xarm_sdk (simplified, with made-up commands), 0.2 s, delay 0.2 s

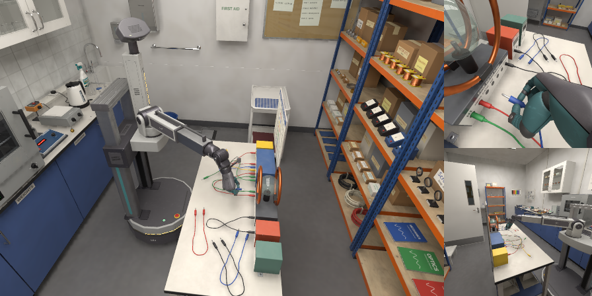R 682 -514 89, 48 23 -85, -4 -96 -29, 0, tips 20 36 104, 19 58 103, 7 32 70, -8 29 64, -17 31 57. Base. Camera 646 -1565 1152, -5 81 -59, 100 6 1
arm.set_servo_cartesian([682.0, -514.3, 89.3, -161.2, -26.7, -11.3])
arm.set_gripper_position(0)
arm.move_thumb(19.5, 36.1, 104.4)
arm.move_index(19.1, 57.8, 102.8)
arm.move_middle(6.6, 32.5, 70.0)
arm.move_ring(-7.9, 29.0, 64.4)
arm.move_little(-17.0, 31.0, 56.5)
base.move(0.0, 0.0, 0.0)

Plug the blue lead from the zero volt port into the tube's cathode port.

arm.set_servo_cartesian([704.9, -527.6, 33.0, -160.1, -26.8, -12.3])
arm.move_thumb(19.7, 45.2, 99.3)
arm.move_index(20.6, 50.9, 98.8)
arm.move_middle(6.6, 32.5, 69.5)
arm.move_ring(-8.1, 29.0, 63.5)
arm.move_little(-16.5, 31.1, 57.3)
